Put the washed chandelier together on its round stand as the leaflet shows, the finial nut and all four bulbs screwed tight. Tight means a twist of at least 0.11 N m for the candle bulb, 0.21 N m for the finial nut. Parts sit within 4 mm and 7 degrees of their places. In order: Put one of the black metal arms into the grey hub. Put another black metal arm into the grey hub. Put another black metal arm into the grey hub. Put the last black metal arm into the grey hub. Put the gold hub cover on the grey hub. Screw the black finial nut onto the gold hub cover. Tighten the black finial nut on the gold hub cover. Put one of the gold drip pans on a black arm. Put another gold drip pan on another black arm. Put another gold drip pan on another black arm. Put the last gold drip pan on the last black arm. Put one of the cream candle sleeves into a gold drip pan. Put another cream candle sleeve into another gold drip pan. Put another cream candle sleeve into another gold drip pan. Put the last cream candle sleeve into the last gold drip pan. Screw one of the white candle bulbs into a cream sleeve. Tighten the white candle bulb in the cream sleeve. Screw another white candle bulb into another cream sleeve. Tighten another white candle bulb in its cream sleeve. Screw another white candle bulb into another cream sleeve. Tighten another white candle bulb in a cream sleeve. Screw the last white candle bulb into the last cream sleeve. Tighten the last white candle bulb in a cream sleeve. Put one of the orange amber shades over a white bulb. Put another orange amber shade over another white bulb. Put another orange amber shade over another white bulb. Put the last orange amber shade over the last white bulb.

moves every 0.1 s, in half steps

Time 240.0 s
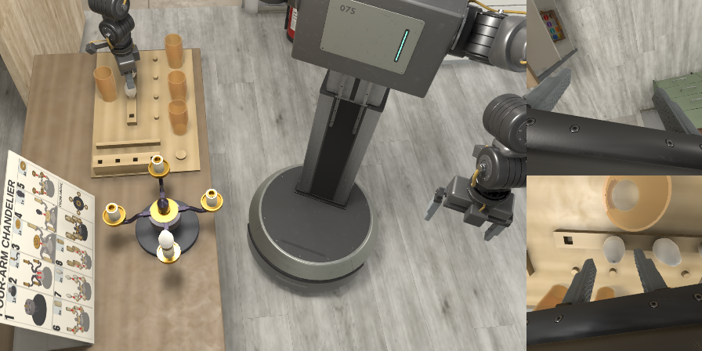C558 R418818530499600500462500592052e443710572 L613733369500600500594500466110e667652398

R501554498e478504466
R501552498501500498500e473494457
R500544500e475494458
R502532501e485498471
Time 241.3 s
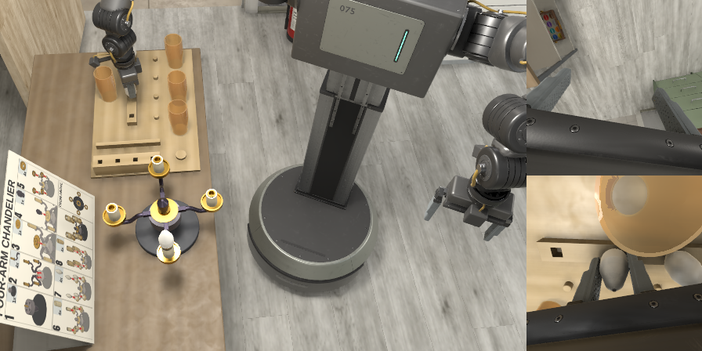C558 R418829530500600500462500593033e437710562 L613733369500600500594500466110e667653398

R500498500
R500486500
R502474501e508488517
R502468501e509482519
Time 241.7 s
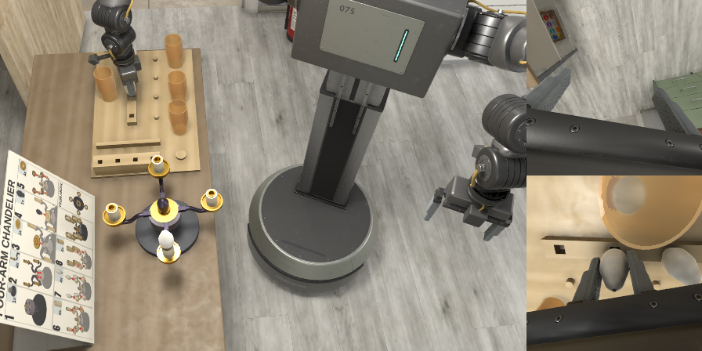C558 R419826530500600500462500592033e438709564 L613733369500600500594500466110e667652398

R500468500
R500468500500500500500
R500470500
R499480502
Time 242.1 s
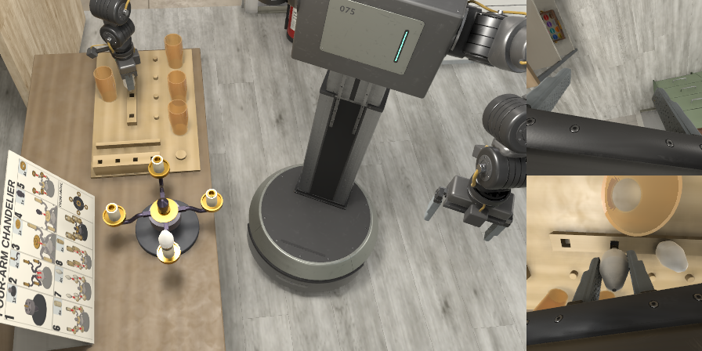C558 R418819530500600500462500593033e440707568 L613733369500600500594500466110e667653399

hold
hold
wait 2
R518492475500480500500
R534482449500458500500
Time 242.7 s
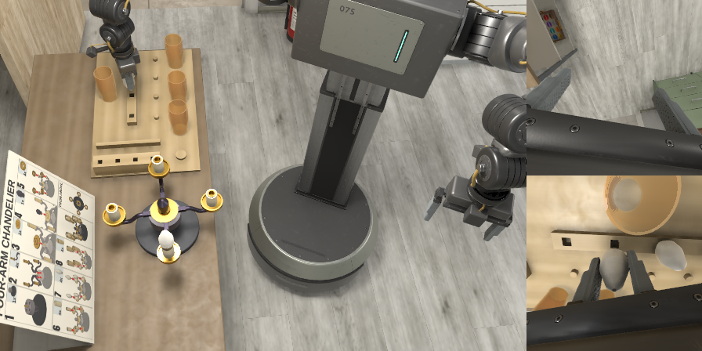C558 R419819528500600500458500591033e440707568 L613733369500600500594500466110e667653398

R546474427500440500500
R553470416500432500500
R557470412500428500500
R558470410500428500500
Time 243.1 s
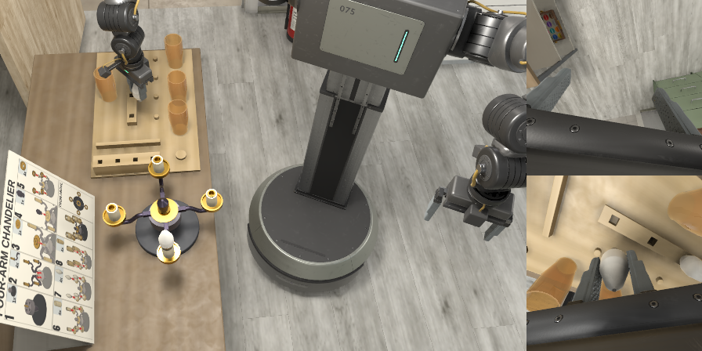C558 R430813512499600500422500562033e436707561 L613733368500600500594500466110e667653398

R557470412501426498500
R557470412501426498500
R557470412500428500500
R557470412500428500500
